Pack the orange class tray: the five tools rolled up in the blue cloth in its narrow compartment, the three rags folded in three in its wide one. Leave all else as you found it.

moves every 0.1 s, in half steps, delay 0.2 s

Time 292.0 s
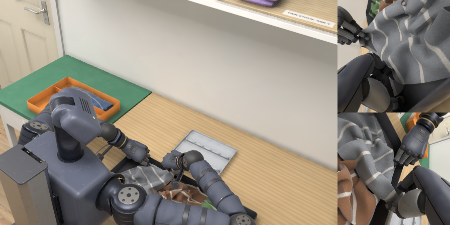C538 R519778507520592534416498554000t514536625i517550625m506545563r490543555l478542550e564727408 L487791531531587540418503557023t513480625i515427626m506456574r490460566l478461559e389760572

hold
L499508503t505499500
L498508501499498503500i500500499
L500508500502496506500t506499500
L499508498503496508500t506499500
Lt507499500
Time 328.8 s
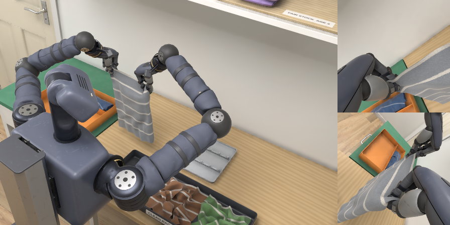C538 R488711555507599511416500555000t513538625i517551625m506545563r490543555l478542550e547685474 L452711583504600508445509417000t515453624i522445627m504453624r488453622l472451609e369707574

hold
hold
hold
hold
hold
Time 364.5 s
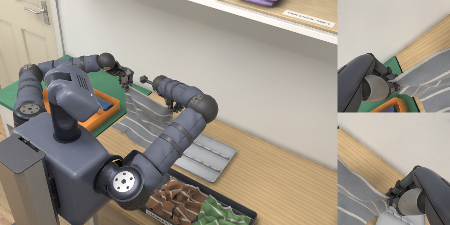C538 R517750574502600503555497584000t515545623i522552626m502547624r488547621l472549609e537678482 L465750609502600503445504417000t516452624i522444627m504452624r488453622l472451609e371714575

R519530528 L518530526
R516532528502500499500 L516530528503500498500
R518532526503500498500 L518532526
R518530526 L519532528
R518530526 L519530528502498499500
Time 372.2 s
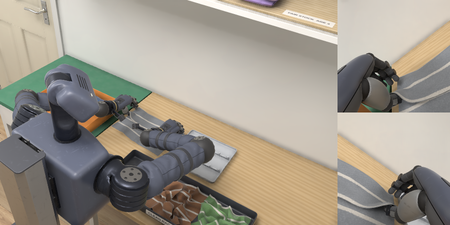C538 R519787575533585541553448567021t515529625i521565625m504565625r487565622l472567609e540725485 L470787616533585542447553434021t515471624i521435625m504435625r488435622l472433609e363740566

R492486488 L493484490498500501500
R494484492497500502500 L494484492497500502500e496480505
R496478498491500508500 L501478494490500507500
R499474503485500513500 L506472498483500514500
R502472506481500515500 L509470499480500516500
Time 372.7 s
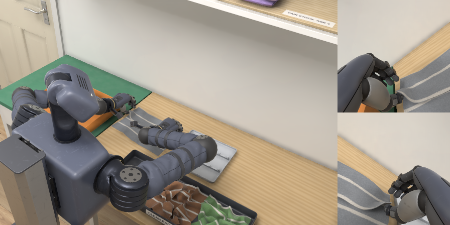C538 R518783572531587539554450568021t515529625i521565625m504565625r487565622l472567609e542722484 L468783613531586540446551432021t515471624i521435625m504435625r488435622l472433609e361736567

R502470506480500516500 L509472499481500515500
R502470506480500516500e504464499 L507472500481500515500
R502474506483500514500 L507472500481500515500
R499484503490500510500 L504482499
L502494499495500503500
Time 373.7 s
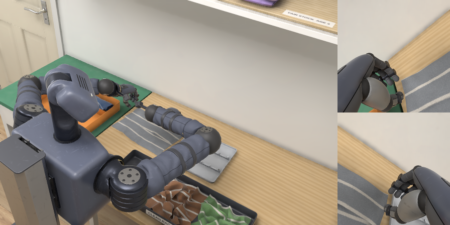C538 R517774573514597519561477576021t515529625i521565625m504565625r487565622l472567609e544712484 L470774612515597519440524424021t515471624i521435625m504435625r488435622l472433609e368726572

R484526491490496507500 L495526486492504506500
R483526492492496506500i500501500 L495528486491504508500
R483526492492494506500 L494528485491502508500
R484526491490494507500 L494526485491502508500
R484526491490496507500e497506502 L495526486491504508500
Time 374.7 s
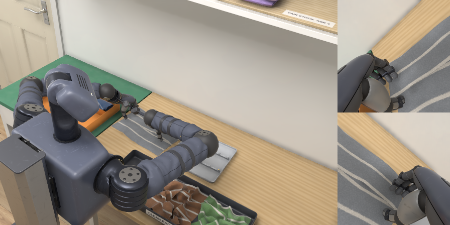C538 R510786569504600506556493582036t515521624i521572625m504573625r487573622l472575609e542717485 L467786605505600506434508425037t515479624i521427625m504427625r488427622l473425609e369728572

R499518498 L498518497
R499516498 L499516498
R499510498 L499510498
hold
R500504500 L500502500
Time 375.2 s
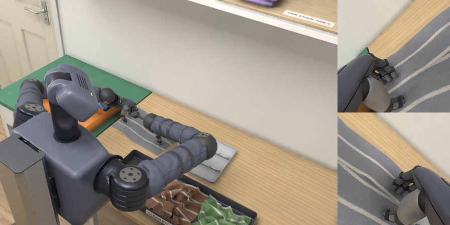C538 R509791569504600506557493582036t515521624i521572625m504573625r487573622l472575609e542720485 L467791604505600506434508425037t515479624i521427625m504427625r488427622l473425609e369730572

hold
hold
R500504500498500501500t501499500 L501504502498500501500
R500506500497500502500 L501506502495500503500
hold
R500504500
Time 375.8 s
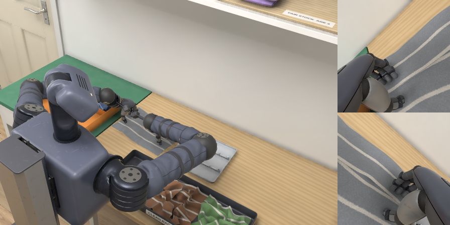C538 R509791569503600505557494582036t515522624i521572625m504573625r487573622l472575609e542720485 L467791604504600505434507425036t515478624i521427625m504427625r488427622l473425609e369730572

L500504500t501501501
Lt501502501
Rt501503500i500496500m500496500r500495500l500495500 Lt500497500i500503500m500504500r500505499l500504500
R501504502t500504500m500495500r500494500 L501504502t500495500i500504500m500505500r500506499l500505500
R502504503i500496500m500495500l500495500 L502504503m500505500
R503504505t500504500i500496500m500495500r500494500l500495500 L503504505t500495500i500504500m500505500r500504500l500505500
R505504507t500504500i500496500m500495500r500494500l500495500 L506504505t500495500i500504500m500505500r500504500l500505500
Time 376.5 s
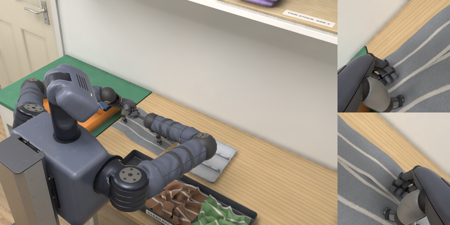C538 R509791569503600504557495582030t515524624i521569625m504569625r487568622l472571609e542720485 L467791604503600504434505425031t515476624i521430625m504431625r488432621l473429609e370730572

R505504507i500496500m500495500r500494500l500495500 Lt500495500i500504500m500505500r500504500l500505500
R505504504t500504500i500496500m500495500r500494500l500495500 L503504505t501495500i500504500m500505500r500504500l500505500
R505504504t500504500i500496500m500495500r500494500l500495500 L503504508t501495500i500504500m500505500r500504500l500505500
R503504505t500504500i500495500m500495500r500494500l500495500 L505504507t501495500i500504500m500505500r500504500l500505500
R503504505t500505500i500495500m500495500r500494500l501495500 L505504507t500494500i500504500m500505500r500504500l500505500
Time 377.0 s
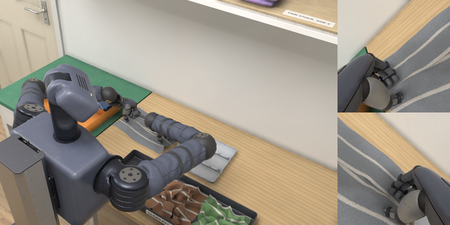C538 R510791570503600504557495582020t515527624i521563625m504562625r487560622l472563609e541720485 L468791605503600503434505425019t514471625i521436625m504438625r488437621l473436609e371730572

R503504505t500505500i500495500m500495500r500494499l501495500 L503504505t500494500i500504500m500505500r500504500l500505500
R503504505t500506500i500495500m500495500r500494499l500495500 L503504505t500494500i500504500m500505500r500504500l500505500
R502504503t500506500i500495500m500494500r500494500l500495500 L503504505t500494500i500504500m500505500r500504500l500505500
R502504503t500507500i500494500m500494500r500495500l500495500 Lt500494499i500504500m500505500r500504500l500505500
R501504502t500506500i500494500m500494500l500495500 Lt500493500i500505500m500505500r500504500l500505500
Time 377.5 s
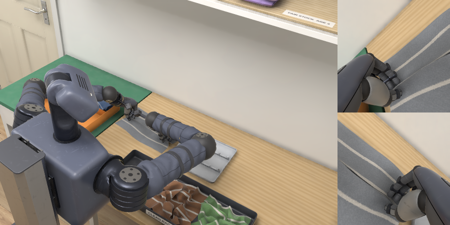C538 R511791571503600504557495582008t515533625i521557626m504555626r487551621l472556609e541721485 L469791606503600504434505425005t515463625i521442625m504446625r488443621l472443609e372730573

Rt500508499i500493499m500494499l500496500 Lt500492499i500505500m500506500r500504500l500505500
Rt500508499i500493498 Lt500494500i500505500m500501500r500504500
Rt500508499 Lt500497498i500507499r500505500
Rt500507499 Li500507498
Rt500508499 Lt501486496i499508498m501507498
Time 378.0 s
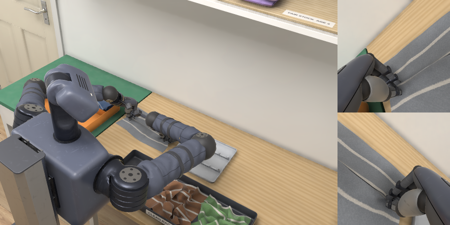C538 R511791572503600505557495582000t515539625i521549625m504547625r487547621l472550609e541721486 L469791607504600504434505425000t515462626i521446626m504449627r488449621l472450609e372730573

Rt501509497m501498499 Lt502473491i498512495m501510497
Rt502521491i499490496m501495497 Lt504461484i498518492m501512495
Rt504531484i498483492m501491495 Lt505459482i498521491m501512494
Rt505532483i497481491m501491495
hold
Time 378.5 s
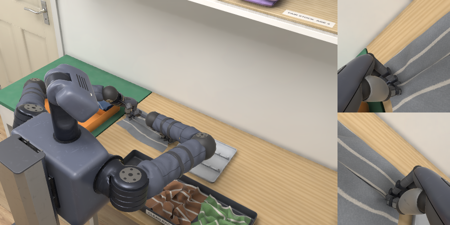C538 R511791571503600504557495582000t515543624i522550626m504547625r487547621l472549609e541721485 L469791607504600504434505425000t514460626i520447626m504450627r488453621l472451609e372730573

Lt504460481m499513493
Rt506527485
hold
hold
hold
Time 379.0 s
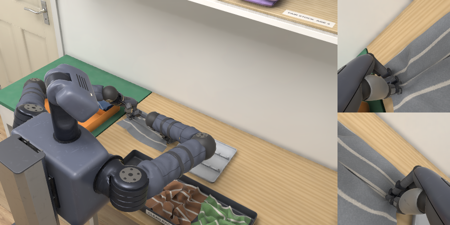C538 R511791571503600504557495582000t513548623i522549625m503546624r487547621l472549609e541721486 L469791607504600504434506425000t516460626i522447626m508449627r488453621l472451609e372730573

L500508500
Le502492503
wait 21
R501496502 L500502500
R501490502 L500496500
R500486500 L500490500
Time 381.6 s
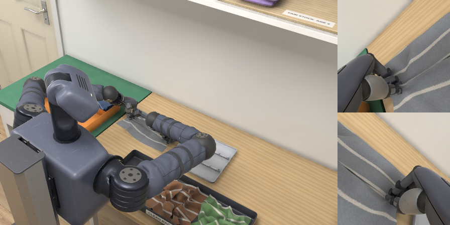C538 R511791571503600504557495582000t513548623i522549625m503546624r487547621l472549609e541721486 L469791607504600504434506425000t516460626i522447626m508449627r488453621l472451609e373729573

R500486500 L500484500
R500486500e499488503 L499484498
R500484500e501484502 L500484500
R500482500 L500480500
R500478500 L499476498
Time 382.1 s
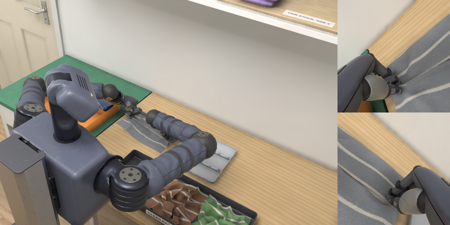C538 R511788572503600504557495582000t513548623i522549625m503546624r487547621l472549609e541719485 L469788607503600504434505425000t516460626i522447626m508449627r488453621l472451609e372728573

R500476500t502495502i499501500m501505501r500504500l500503500 L499476498
R502476499 L499476498
R501476502l500503500 L499476498
R501476502t502507497i499493497m501500499 L499476498
R501476502t501507497 L499476498
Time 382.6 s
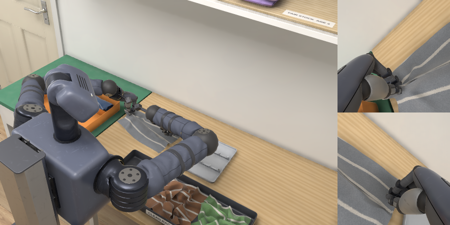C538 R511782572503600504557495582000t514546624i522553626m503548625r487549621l472551609e542715485 L469782607503600504434505425000t516460626i522447626m508449627r488453621l472451609e371726573

R503476501t501501498i500495498m500501500 L499478498
R500486500t500498500i500497499m499501501 L501486497
Rt500499500
hold
R500500500
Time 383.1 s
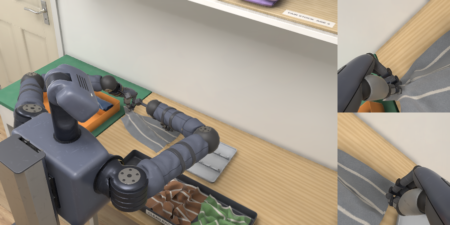C538 R512776572503600504557495582000t514546623i522553626m504549625r487551621l472553609e543713485 L469777606503600504434505425000t516460626i522447626m508449627r488453621l472451609e371724574

Rt500499500m500502501
R499504498t500493500i500503500m499507501r500506501l499506501
R496508498t500481502i501514502m499514502r500511500l499514501
R494512499t500476501i500522501m498522501r500523501l500519500
R494512499498500501500t500479500i500517500m500516500r500518500l501513500e495498506
R494512499t500488500i499510499m501512499r500511500l501508499e495496506
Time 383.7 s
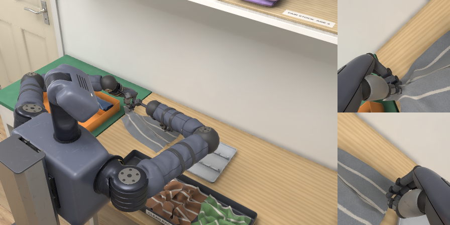C538 R511777572503600504557495582001t514539623i523556626m502555626r487556622l471558610e543713485 L469777606503600504434505425000t516460626i522447626m508449627r488453621l472451609e371724574

R494510499t500495500r500504499l501506499e497506502 L500498500
R494512499i499501499e497510502
R496512498t501501500m501501500r500501500
R496512498m501500500
R494510499i499499500m501499500
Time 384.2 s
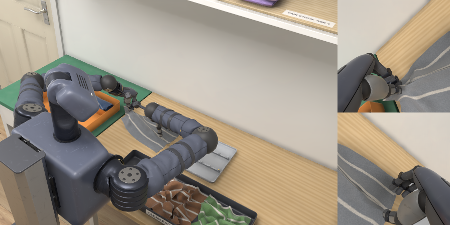C538 R510781572502600504557496582040t514519624i522574626m503574626r487574622l472575609e542714486 L469776606504600504434505425000t516460626i522447626m508449627r488453621l472451609e371724574

R494512499
R497514499
R497516499
R497516499
R499516498
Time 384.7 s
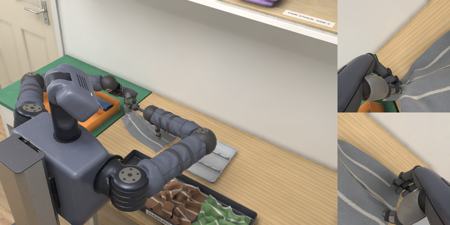C538 R508784571502600504557496582038t515520624i521573626m504573626r487574622l473576609e541716486 L469777606503600504434505425000t516460626i522447626m508449627r488453621l472451609e371724574

R499516498
R497514499
R497514499
R497516499
R497514499
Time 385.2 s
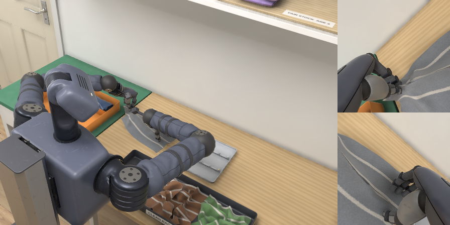C538 R508788571502600504557496582038t515520624i521573626m504573626r487574622l473576609e540719487 L469777606503600504434505425000t516460626i522447626m508449627r488453621l472451609e371724574

R499508498
hold
hold
Rt500500501
Rt500503501i500495500m500495500r500495500l500495500
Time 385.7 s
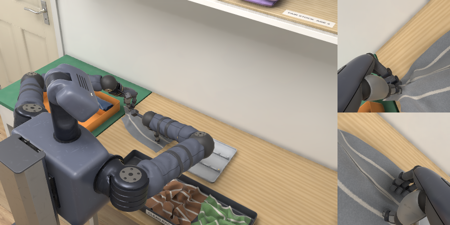C538 R507791571502600504557496582037t515520624i521573626m504573626r487574622l473576609e540721487 L469777606503600504434505425000t516460626i522447626m508449627r488453621l472451609e371724574

Rt500504501i500494500m500494500l500494500
R500502500t500505500i500494500m500494500r500494500
Rt500506500i500494500m500494500r500494500l500495500
Rt500506500i500494500m500494500r500494500l500495500
Rt500506500i500494500m500494500r500494500l500495500
Rt500506500i500493500m500494500r500494500l500495500
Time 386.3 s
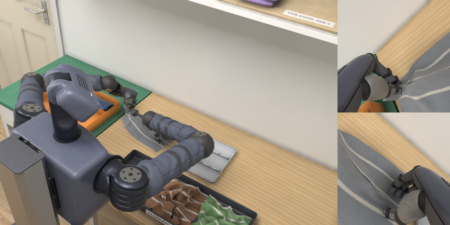C538 R507791571502600504557496582025t515525625i521565626m504565626r487566622l472569609e540721487 L469777606503600504434505425000t516460626i522447626m508449627r488453621l472451609e371724574

Rt500506499i500494499m500494499r500494500l500495500
Rt500506499i500493499m500494499r500494500l500495500
Rt500506500i500494500m500494500r500494500l500495500
Rm500495500r500494500l500495500
Rt500505500i500495500m500495500r500494500l500495500
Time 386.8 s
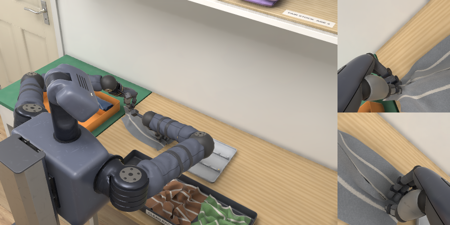C538 R507791571502600504557496582008t515533624i521555625m504556625r487557622l472561609e540721487 L469777606503600504434505425000t516460626i522447626m508449627r488453621l472451609e371724574

Rt500507499i500493498m500494499r500494500l500495500
Rt500508499m500494500r500494499l500495500
Rt500505499i500497499m500498499l501494500
Rt502517494i499492497m500497498l501495500
Rt503529488i498485494m501493496
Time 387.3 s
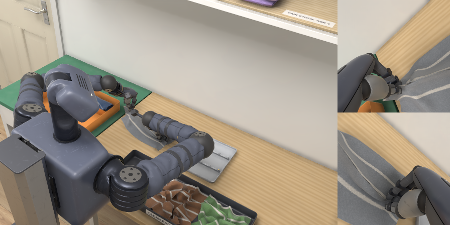C538 R507791571502600504557496582001t515535626i521550625m504550626r487548622l472553609e540721487 L469776606504600504434505425000t516460626i522447626m508449627r488453621l472451609e371724574

Rt505537482i498480491m501490495
hold
hold
hold
hold
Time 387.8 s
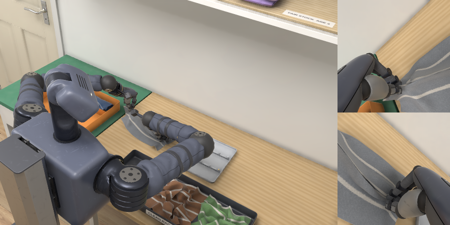C538 R507791571502600504557496582000t515536625i520550625m504549625r487547621l473549609e540721487 L469776606504600504434505425000t516460626i522447626m508449627r488453621l472451609e371724574

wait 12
Rt504532485i499484493m500495496r500503501l499502501
Rt501513494i500501499m500507499r500508501l497511502
Rt500490499i501517501m500521501r500527502l498524501
Rt500480500i501525500m500524501r500524501l500526500
Rt500476500i501525499m500519500r501516500l502518499
Rt500485500i500521498m500513499r501508498l502509498
Rt500492500i500508499m500505500r500505499
